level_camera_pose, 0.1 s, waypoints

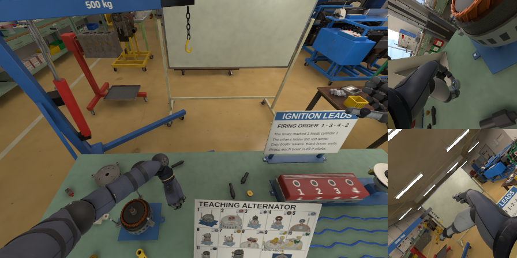R 394 202 301, -66 -6 75, 74 -25 62, 96, tips 15 -12 123, 21 106 124, 4 106 125, -13 107 122, -28 104 102. L -69 747 255, 35 93 6, -17 0 99, 16, tips 15 -25 124, 15 -66 125, 6 -44 64, -10 -41 57, -21 -40 52. Base. Camera 1603, 0 72 70, 100 0 0
R599551325434494575574475562096t500500500i500500500m500500500r500500500l500500500 L483687314535593506483500599016t500500500i500500500m500500500r500500500l500500500 B500500500

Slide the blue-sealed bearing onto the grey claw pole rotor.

L477664311528595516471493595001t501487497i502511497r500499499l500499499
